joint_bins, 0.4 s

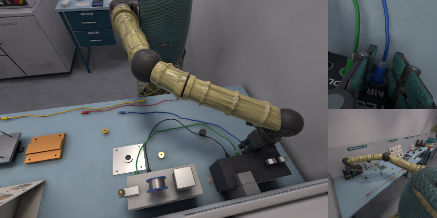R joints 95 -9 81 55 -80 -86 58, 820 308 70, -1 -1 -100, -9 100 -1, 28. Torso joints 608. Base. Camera 1010 -97 692, -56 8 -82, 10 99 3

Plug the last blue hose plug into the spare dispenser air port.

131 131 128 135 130 128 132 63 128 128 128 128
